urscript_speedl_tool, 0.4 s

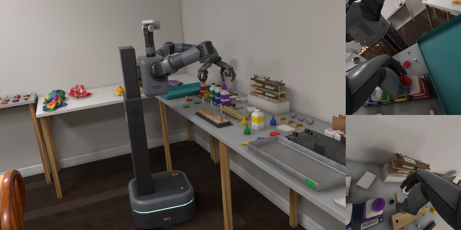R 335 472 2260, 0 100 0, 94 0 -34, 43, tips 16 17 124, 26 76 124, 6 77 125, -13 40 67. L 196 532 2639, 0 100 0, 80 0 61, 29, tips 17 -23 123, 26 -69 125, 6 -69 124, -14 -43 56. Base. Camera 669, -3 29 96, 100 10 0

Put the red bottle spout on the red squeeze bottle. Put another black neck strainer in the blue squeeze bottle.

speedl(in_tool([-0.199, 0.176, 0.061, 0.01, 0.00, 0.33]), a=5) # right
rq_move(142) # right
set_thumb([0.000, 0.000, 0.000]) # right
set_index([0.000, 0.000, 0.000]) # right
set_middle([0.000, 0.000, 0.000]) # right
set_ring([0.000, 0.000, 0.000]) # right
speedl(in_tool([0.001, -0.003, 0.002, 0.00, 0.00, -1.76]), a=5) # left
rq_move(156) # left
set_thumb([0.000, 0.015, 0.001]) # left
set_index([0.002, -0.016, 0.000]) # left
set_middle([0.000, -0.015, 0.001]) # left
set_ring([0.000, 0.001, 0.002]) # left
set_base([0.000, 0.000, 0.000])
